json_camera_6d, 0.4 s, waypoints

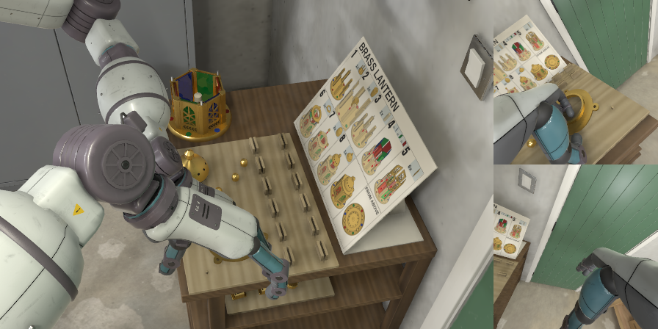R -35 142 779, -2 66 75, 99 11 -7, 119, tips 21 -14 152, 30 130 154, 6 130 155. L -81 160 1315, -8 66 75, -100 -1 -9, 24, tips 24 -28 133, 25 -89 135, 9 -54 93. Base. Camera 1109, 2 -66 -75
{"right": {"position": [-0.035, 0.142, 0.779], "rotation": [0.131, -0.740, 0.660, 0.991, 0.111, -0.072], "gripper": 0.119, "thumb": [0.021, -0.014, 0.152], "index": [0.030, 0.130, 0.154], "middle": [0.006, 0.130, 0.155]}, "left": {"position": [-0.081, 0.160, 1.315], "rotation": [0.047, 0.753, -0.657, -0.996, -0.014, -0.088], "gripper": 0.024, "thumb": [0.024, -0.028, 0.133], "index": [0.025, -0.089, 0.135], "middle": [0.009, -0.054, 0.093]}, "base": [0.000, 0.000, 0.000]}

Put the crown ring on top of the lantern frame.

{"right": {"position": [-0.035, 0.142, 0.779], "rotation": [0.127, -0.740, 0.660, 0.992, 0.108, -0.069], "gripper": 0.119, "thumb": [0.021, -0.014, 0.152], "index": [0.030, 0.130, 0.154], "middle": [0.006, 0.130, 0.155]}, "left": {"position": [-0.081, 0.163, 1.318], "rotation": [0.047, 0.752, -0.658, -0.996, -0.012, -0.085], "gripper": 0.022, "thumb": [0.024, -0.029, 0.133], "index": [0.025, -0.087, 0.135], "middle": [0.008, -0.055, 0.093]}, "base": [0.000, 0.000, 0.000]}
